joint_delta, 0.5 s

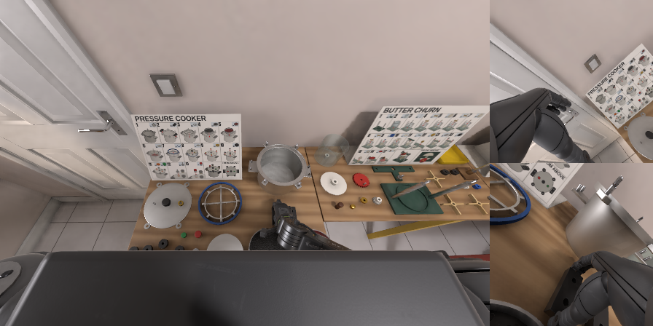R joints -7 39 -57 122 -22 -71 74, 290 -127 14, 0 0 -100, 100 -6 0, 70, tips 13 -3 105, 20 80 106, 5 80 105, -9 34 55, -18 33 50. L joints 55 132 -30 118 124 -68 4, 303 443 543, 0 0 -100, -100 0 0, 81, tips 13 10 103, 18 -89 104, 3 -90 105, -11 -90 102, -24 -88 86. Torso joints 888. Base. Head 0 58. Camera 119 1 694, 53 0 -85, 0 -100 0

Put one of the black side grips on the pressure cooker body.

R501498500499500500499481t502537497i499482501m499481498r500500496l501500497 B500500500
